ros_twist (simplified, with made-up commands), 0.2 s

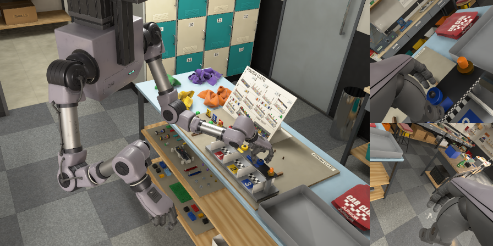R 481 -330 325, 0 0 -100, 100 0 0, 43, tips 15 18 124, 23 76 125, 5 76 125, -11 40 65, -27 38 59. L 593 313 158, 2 0 -100, -71 -71 -1, 45, tips 15 -17 124, 23 -77 125, 5 -77 125, -12 -41 61, -27 -38 57. Base. Camera 889 -954 1203, -40 72 -57, 86 51 4

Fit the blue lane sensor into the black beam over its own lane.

right_twist: {linear: {x: 0.000, y: 0.000, z: 0.000}, angular: {x: 0.00, y: 0.00, z: 0.00}}
right_gripper: {position: 0.042}
right_thumb: {thumb_x: 0.000, thumb_y: 0.000, thumb_z: 0.000}
right_index: {index_x: 0.000, index_y: 0.000, index_z: 0.000}
right_middle: {middle_x: 0.000, middle_y: 0.000, middle_z: 0.000}
right_ring: {ring_x: 0.000, ring_y: 0.000, ring_z: 0.000}
right_little: {little_x: 0.000, little_y: 0.000, little_z: 0.000}
left_twist: {linear: {x: 0.000, y: 0.000, z: 0.008}, angular: {x: 0.00, y: 0.00, z: 0.00}}
left_gripper: {position: 0.052}
left_thumb: {thumb_x: -0.002, thumb_y: 0.005, thumb_z: -0.001}
left_index: {index_x: 0.000, index_y: 0.000, index_z: 0.000}
left_middle: {middle_x: 0.000, middle_y: 0.000, middle_z: 0.000}
left_ring: {ring_x: 0.000, ring_y: 0.002, ring_z: 0.008}
left_little: {little_x: -0.001, little_y: 0.000, little_z: 0.005}
cmd_vel: {linear: {x: 0.000, y: 0.000}, angular: {z: 0.00}}
